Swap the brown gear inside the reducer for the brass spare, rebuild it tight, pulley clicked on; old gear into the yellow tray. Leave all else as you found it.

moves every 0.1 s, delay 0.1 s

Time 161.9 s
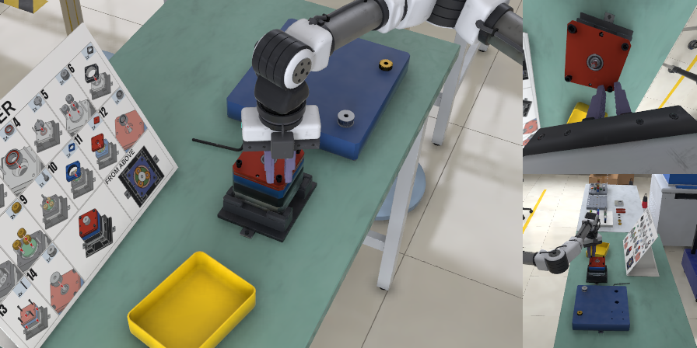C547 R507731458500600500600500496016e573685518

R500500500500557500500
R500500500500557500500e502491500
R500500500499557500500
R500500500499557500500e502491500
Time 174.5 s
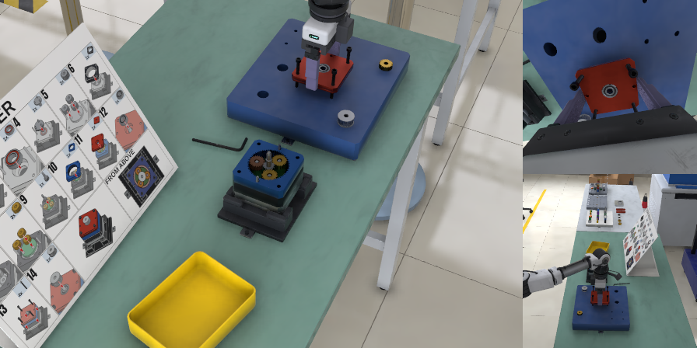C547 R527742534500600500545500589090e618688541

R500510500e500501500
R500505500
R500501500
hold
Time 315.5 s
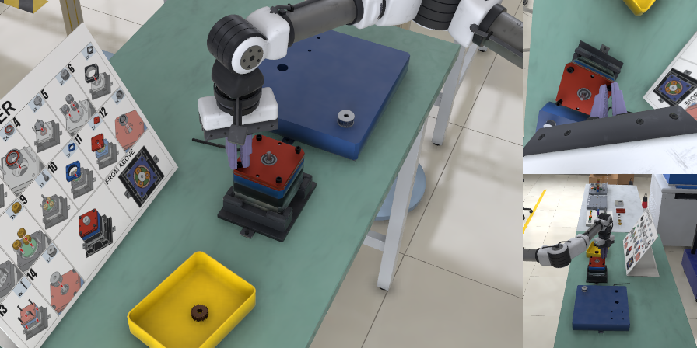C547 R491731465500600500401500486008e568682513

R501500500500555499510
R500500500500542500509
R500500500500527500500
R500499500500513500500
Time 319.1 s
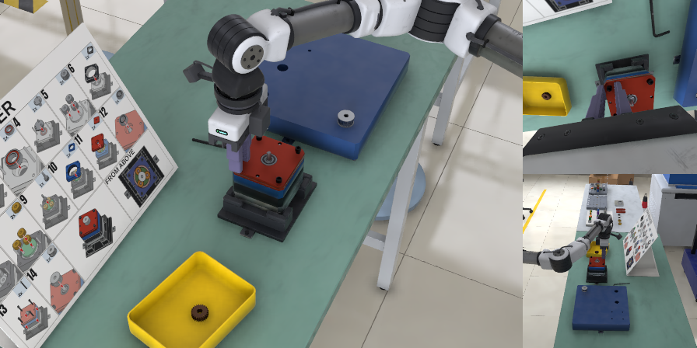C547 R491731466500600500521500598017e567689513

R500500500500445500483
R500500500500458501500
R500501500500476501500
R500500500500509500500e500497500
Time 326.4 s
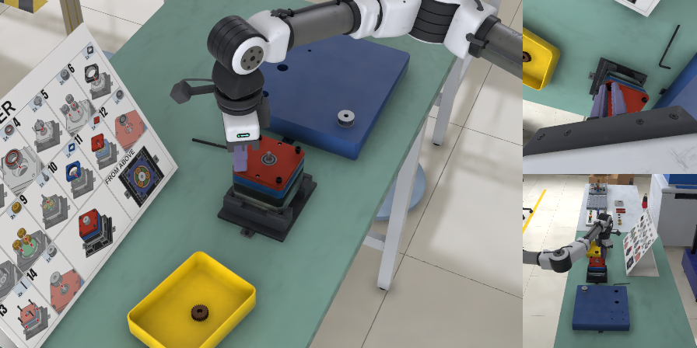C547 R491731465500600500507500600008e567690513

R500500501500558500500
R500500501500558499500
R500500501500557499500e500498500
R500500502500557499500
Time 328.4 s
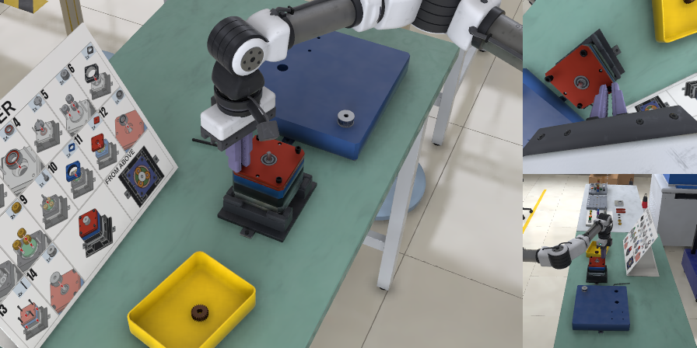C547 R491732465500600500421500438008e568684513

R500500501500558499500e502493500
R500500501500558499500
R501500501500558499500
R501500500500556500510e501494500
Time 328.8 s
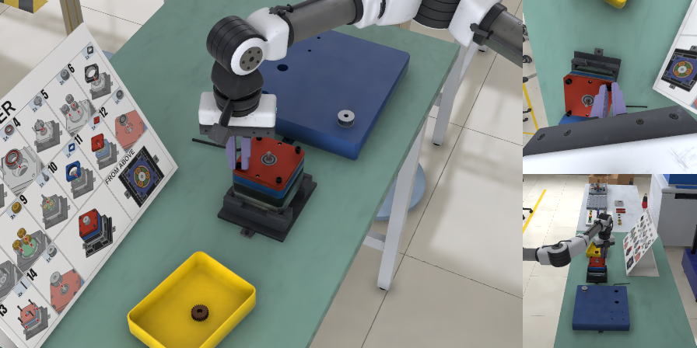C547 R491732465500600500403500526008e568682513

R500500500500543500508
R500500500500528500500
R500500500500513500500
hold
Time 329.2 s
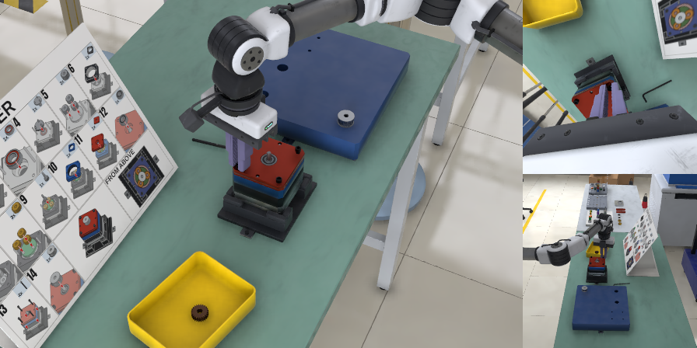C547 R491732466500600500424500565015e568680513

hold
R500500500500500500500
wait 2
R500499500500493500500
R500497500500485500500
R500495500500472500500e499500499
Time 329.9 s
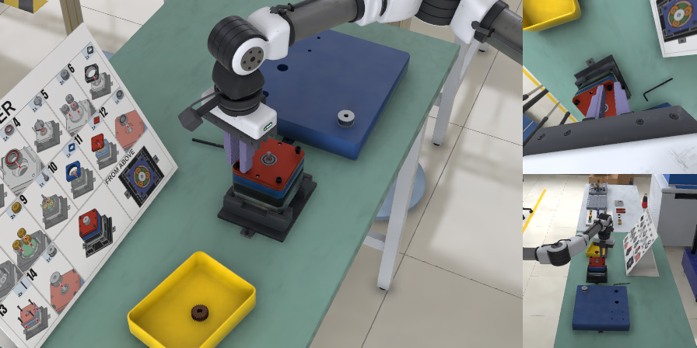C547 R491731466500600500422500563016e568680513

R500494500500460500500e499500499
R500491500500451500500e501499500
R500490500500447500500e500498499
R501491500500445501500
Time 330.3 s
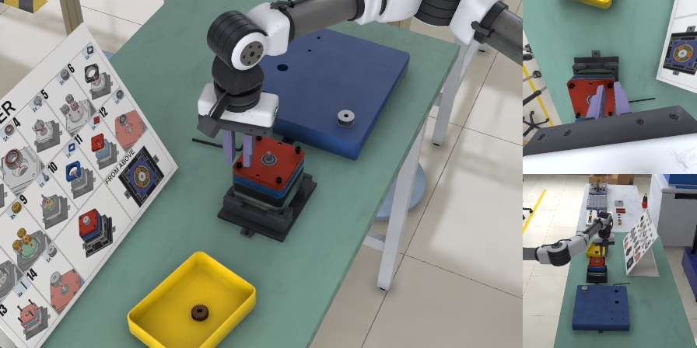C547 R491728466500600500400500506016e568680513

R502493500500445501500
R505495501500445500500e502503503
R507498502500445500500e503502504
R510499504500445500500e506503507
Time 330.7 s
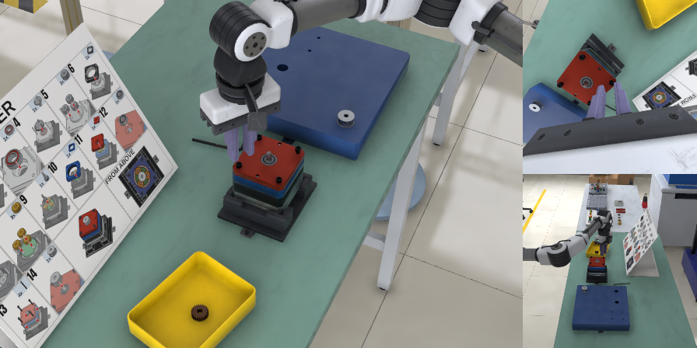C547 R492726466500600500419500441016e568681513

R512500505500445500500e508504509
R515500506501445500500e510505511
R518500505500445501500e512506513
R520500506500445501500e515507515
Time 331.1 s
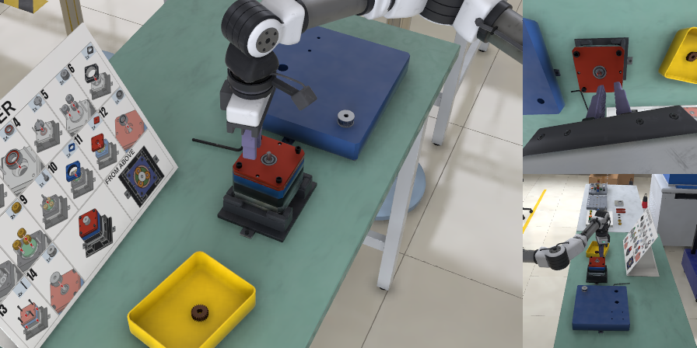C547 R498725468500600500494500400016e573683518

R521500507500445500500e515506514
R520500507501445500500e516494512
R519500506501445500500e516491511
R517500505500445500500e512498509
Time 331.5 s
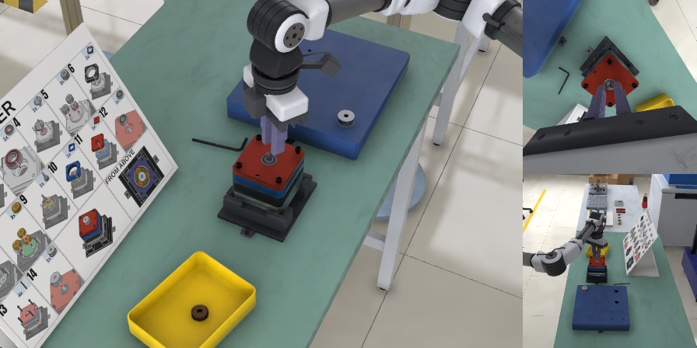C547 R505726470500600500559500419016e578684523

R515500504500445500500e509506508
R512500504500445500500e509503507
R510501504500445500500e509493505
R508503503500445500500e507496504
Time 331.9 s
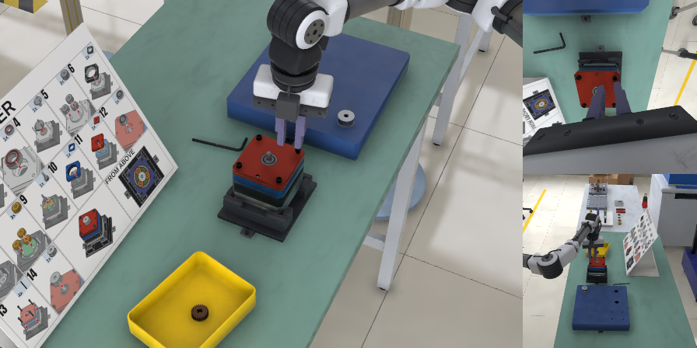C547 R511726472500600500599500485016e583684526

R506504502500445501500e505504504
R504506501500445500500e502511503
R502507501501445500500e499511501
R501507500501445501500e499512501
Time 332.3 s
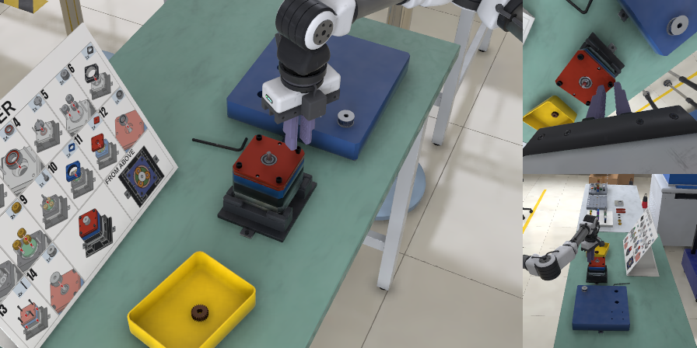C547 R514727473500600500580500560016e585685528

R501506500500446501500e499506500
R500505500500448500500e503493501
R500504500500453500500e502490500
R500502500500465500500
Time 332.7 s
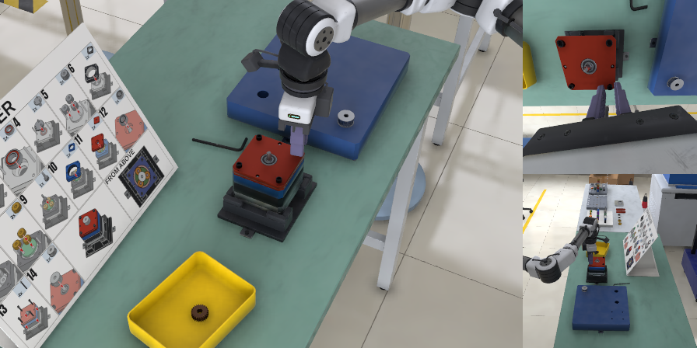C547 R514730473500600500507500600016e586685528

R500501500500477500483
R500501500500489500500
hold
R500500500
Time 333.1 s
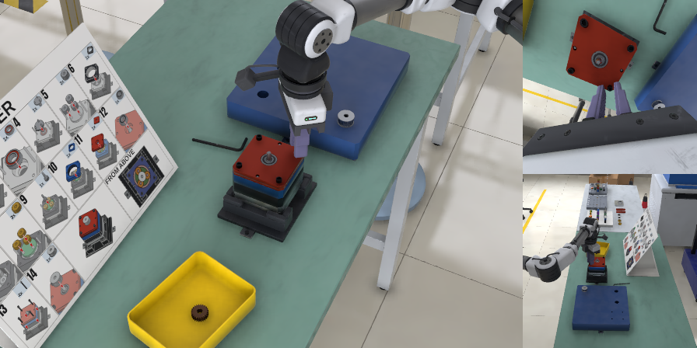C547 R514730473500600500479500598009e585686528

R500500500500500500500
hold
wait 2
R500500500500523500500e501496500
R500500500500546500500
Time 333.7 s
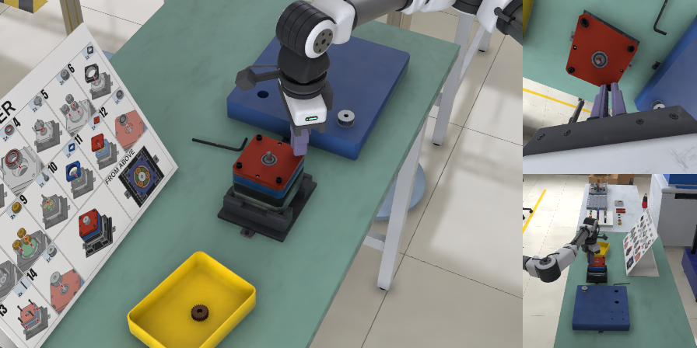C547 R514730473500600500479500598007e585686528

R500500500500557500500e502491500
R500500500500558500500
R500500500500558500500e501491499
R500500500500558499500e503490500
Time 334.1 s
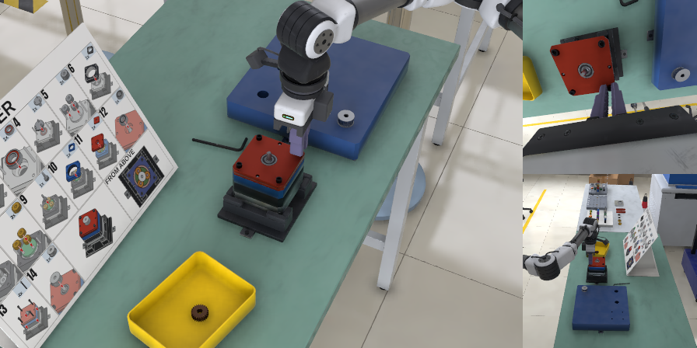C547 R514730473500600500549500587007e586683528

R500500500499558499500
R500500500500558500500e502489499
R500500500500558500500
R500500501500558499500e503487499
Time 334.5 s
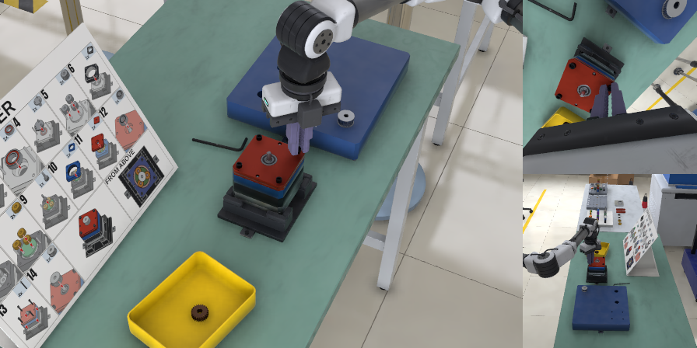C547 R514730473500600500599500513007e587678528

R500500501499558499500
R501500500500558499500e503486498
R501500500500558500500
R501500500500558499500e503485497
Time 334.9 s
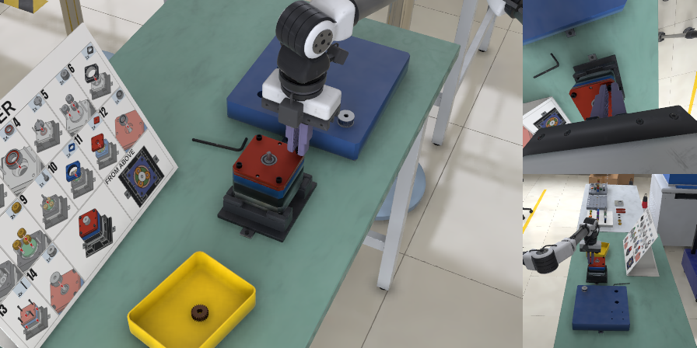C547 R514731473500600500576500435007e588673527

R501500500500558499500
R501500500500558499500e502484496
R501500500499557499500
R501500500499557499500e500500500
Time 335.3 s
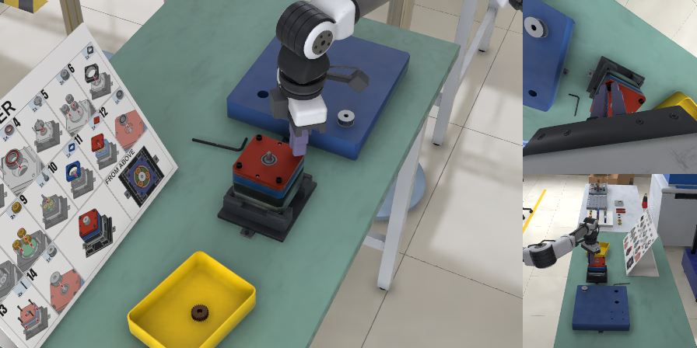C547 R514731473500600500514500401007e588669526

R501500499499558499500
R501500499500558499500e500503501
R501500499500558499500e500502501
R501500499499558500500
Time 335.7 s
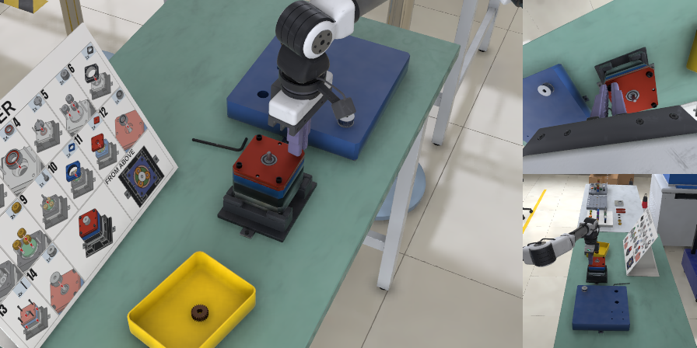C547 R514731473500600500437500423007e589668526

R501500499499558500500e501499500
R501500499499558499500e499502500
R500500499499558499500
R500500499499555500510
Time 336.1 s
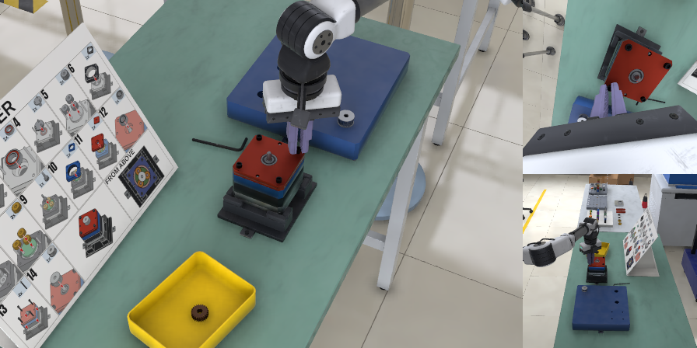C547 R514731473500600500400500495007e589668526

R500499499500542500500
R500499499500527500500e501491497
R500500499500513500500
hold
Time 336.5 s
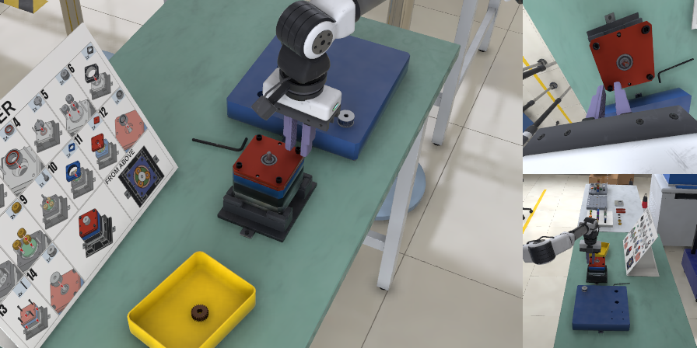C547 R514730473500600500415500553017e589665525

hold
R500500500500500500500
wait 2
R500500500500477500500
R500500500500455500500e499512504
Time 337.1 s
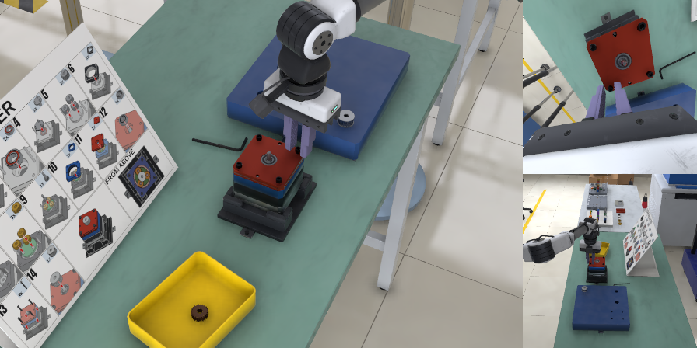C547 R515731473500600500418500557017e589665525

R500500501500444500500
R500500500500444500500e498514504
R500500500500444500500
R500500500500443500500e497512502
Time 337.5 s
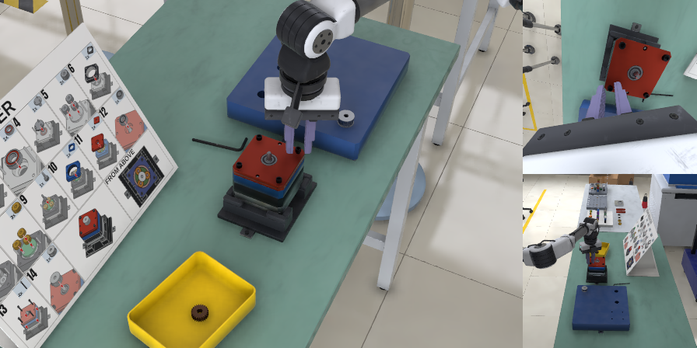C547 R515731473500600500401500490017e588670526

R500500500500443501500
R500500500501444501500e498511502
R500500500501444500500
R500501500501443500500e496510500
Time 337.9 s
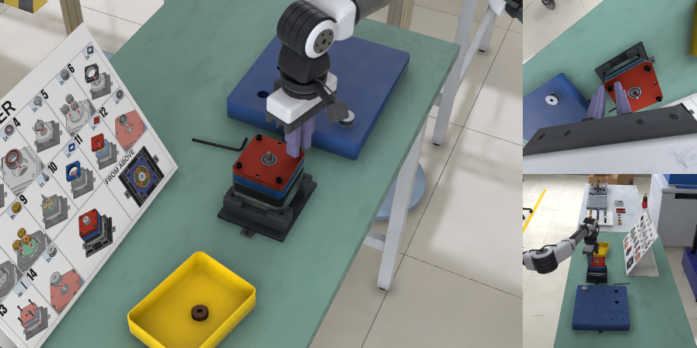C547 R514730473500600500447500415017e587677528

R500501500500443500500
R500500500500444500500e500509502
R500500500500444500500
R500500500500443500500e499508501
